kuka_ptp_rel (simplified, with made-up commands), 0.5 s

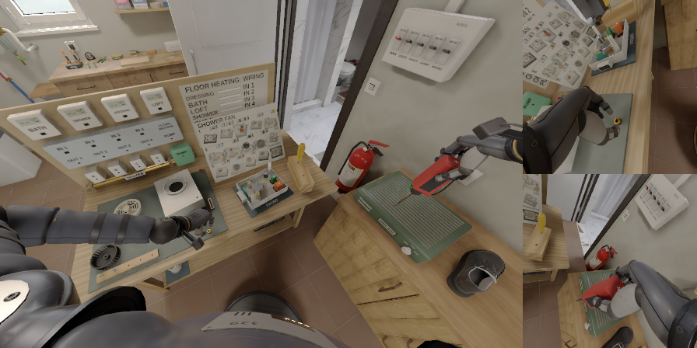R joints 85 88 -70 121 73 -75 43, 469 -401 389, 0 0 -100, 99 -15 0, 33, tips 31 24 124, 19 74 126, 3 70 125, -12 63 121, -28 67 109. L joints 58 70 -114 121 -2 -38 84, 373 262 44, 0 0 -100, -95 33 0, 13, tips 15 -27 124, 15 -67 126, 7 -44 74, -10 -40 66, -22 -39 59. Torso joints 809. Base. Head 8 50. Camera 127 10 716, 64 9 -77, 14 -99 0

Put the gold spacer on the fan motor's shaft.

R: GRIP(17.9)
L: PTP_REL {A1 -2.48, A2 -1.72, A3 0.79, A4 -2.75, A5 -2.63, A6 0.73, A7 2.22}
L: GRIP(12.1)
L: SET_thumb({thumb_x 0.7, thumb_y -2.0, thumb_z 0.0})
L: SET_index({index_x 0.6, index_y 2.6, index_z 0.0})
